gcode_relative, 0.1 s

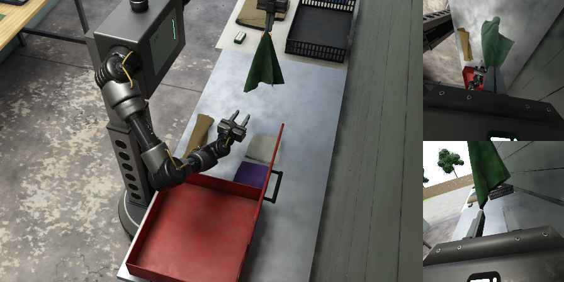R 434 35 199, 14 99 -2, 99 -14 -4, 40. L 458 265 482, 1 -31 -95, 100 3 0, 2. Base. Camera 798 -1168 1545, -25 59 -77, 93 36 -3

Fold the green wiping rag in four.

T1 G91 G1 X6.1 Y4.0 Z2.9 A-0.5 B-0.2 C0.5 S39.8
T2 G91 G1 X0.0 Y0.0 Z0.0 A0.0 B0.0 C0.0 S2.6
